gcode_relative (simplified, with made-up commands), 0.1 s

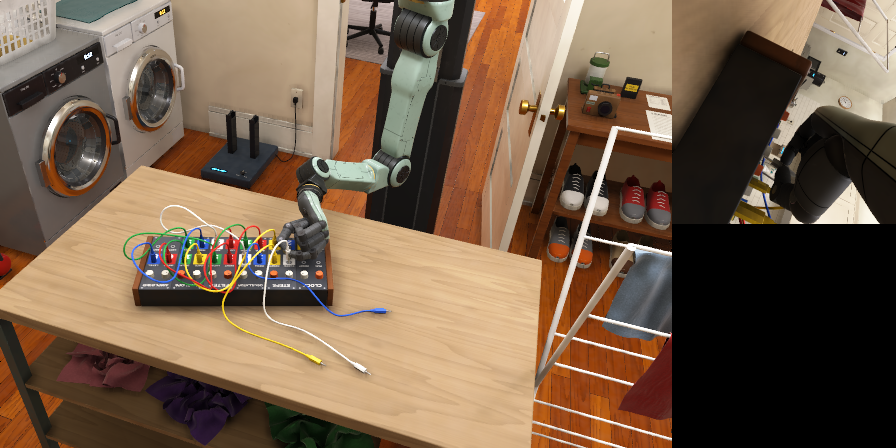R 662 -154 92, 89 -39 -22, 41 91 2, 0, tips 24 43 129, 25 66 132, 8 54 75, -14 52 67. Base. Camera 1662 220 993, -77 -20 -60, -30 95 6

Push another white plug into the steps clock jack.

G91 G1 X-0.7 Y-0.3 Z-2.8
M100 (thumb) -1.0 -5.0 3.0
M100 (index) -1.1 4.0 3.0
M100 (middle) 0.0 0.0 -1.0
